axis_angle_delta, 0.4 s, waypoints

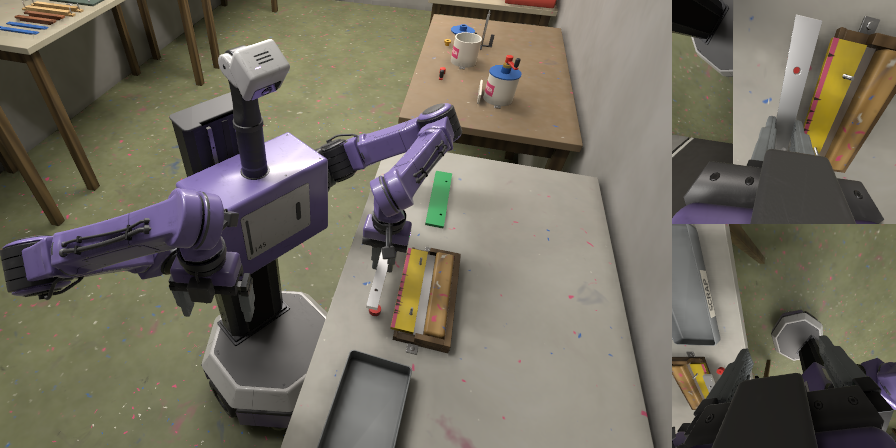R 360 -280 227, 0 0 -100, -72 -69 0, 94. L 397 97 90, 0 0 -100, 83 55 1, 23. Base. Camera 822 -431 871, -53 48 -70, 66 75 1

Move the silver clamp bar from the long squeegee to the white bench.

right position: 0.0 0.0 0.0
left position: -3.6 -2.4 -6.7; rotation: -0.49 0.84 0.23 0.3; gripper: 0.0
